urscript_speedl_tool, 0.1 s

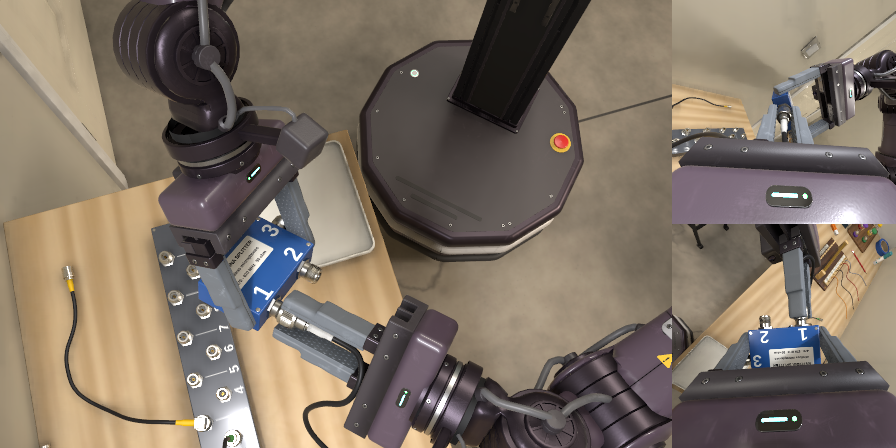R -53 566 128, 26 78 -57, -47 -42 -78, 89. L -32 557 88, -88 9 47, 30 -67 68, 19. Camera 895, 0 96 29, 100 0 0

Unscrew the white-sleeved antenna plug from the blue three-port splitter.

speedl(in_tool([-0.002, -0.001, -0.002, 0.00, 0.00, 0.00]), a=5) # right
rq_move(93) # right
speedl(in_tool([0.001, -0.006, 0.001, 0.01, 0.00, -2.19]), a=5) # left
rq_move(254) # left
